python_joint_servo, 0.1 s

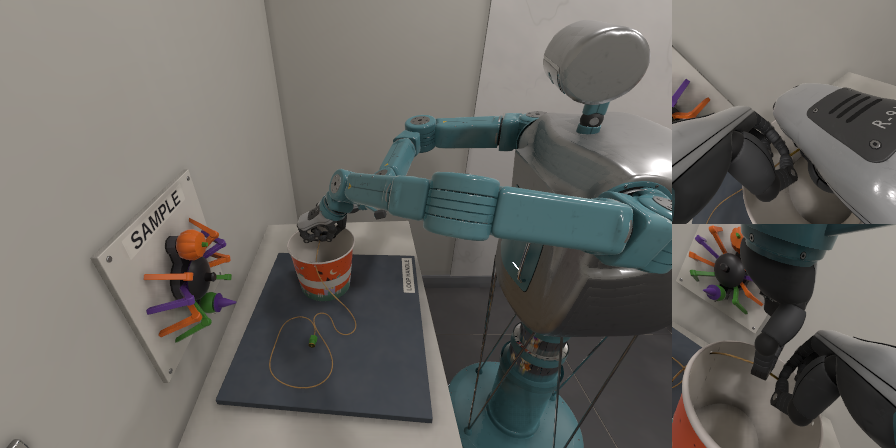R joints 93 21 -98 94 22 -62 97, 631 -13 173, 42 19 -89, 90 1 43, 0, tips 18 38 106, 19 52 108, 7 44 67. L joints 112 12 -117 73 85 -45 72, 627 14 172, -6 -23 -97, -100 2 5, 0, tips 18 -38 106, 19 -52 108, 7 -43 66. Torso joints 325. Base. Camera 461 717 686, 14 -83 -54, -99 -12 -7
right.servo_j([1.626, 0.365, -1.712, 1.644, 0.377, -1.091, 1.694])
right.gripper.move(0.000)
right.move_thumb(0.018, 0.038, 0.106)
right.move_index(0.019, 0.052, 0.108)
right.move_middle(0.007, 0.044, 0.067)
left.servo_j([1.962, 0.205, -2.046, 1.267, 1.488, -0.793, 1.261])
left.gripper.move(0.000)
left.move_thumb(0.018, -0.038, 0.106)
left.move_index(0.019, -0.052, 0.108)
left.move_middle(0.007, -0.043, 0.066)
torso.move(0.325)
base.move(0.000, 0.000, 0.000)

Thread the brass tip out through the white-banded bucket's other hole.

right.move_thumb(0.018, 0.034, 0.107)
right.move_index(0.019, 0.057, 0.108)
right.move_middle(0.007, 0.044, 0.068)
left.move_thumb(0.018, -0.041, 0.105)
left.move_index(0.020, -0.048, 0.105)
left.move_middle(0.007, -0.044, 0.064)
